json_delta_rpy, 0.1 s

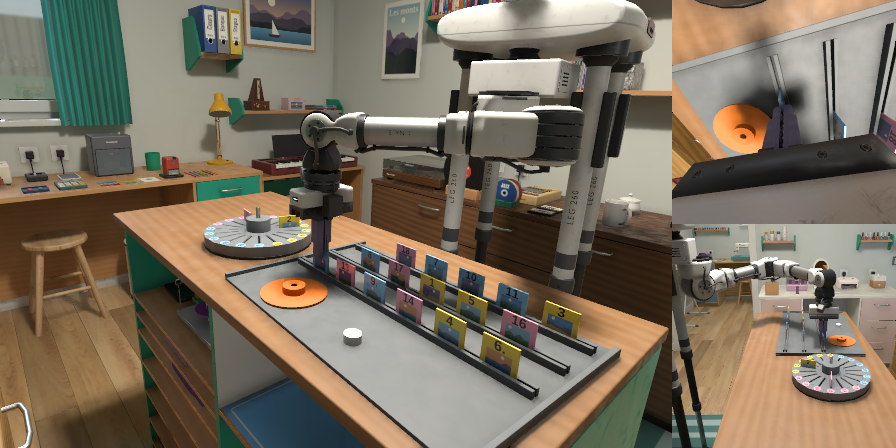R 715 -152 54, 1 0 -100, -97 24 -1, 2. Base. Camera 1288 346 336, -74 -60 -29, -63 77 2

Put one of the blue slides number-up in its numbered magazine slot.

{"arm": {"position": {"x": 0.0, "y": 0.0, "z": 1.5}, "grip": 0.00}}
